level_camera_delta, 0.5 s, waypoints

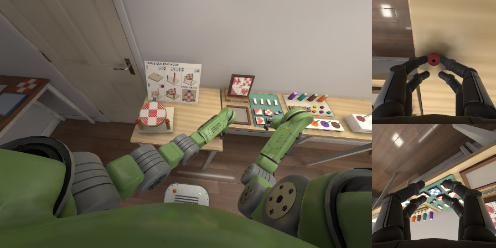R 532 670 361, 25 92 30, -77 0 64, 34, tips 18 -25 146, 18 25 146, -18 25 147, -18 -25 146. L 218 788 397, 2 99 12, -100 1 9, 22, tips 18 18 147, 18 -20 147, -18 -17 147, -18 18 147. Base. Camera 1662, 0 86 51, 100 0 0

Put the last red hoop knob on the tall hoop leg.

R500500500500500500499t500500500i500501500m500499500r500501500 L498472500500498500481t500468482i500544473m500541475r500460476 B500500500
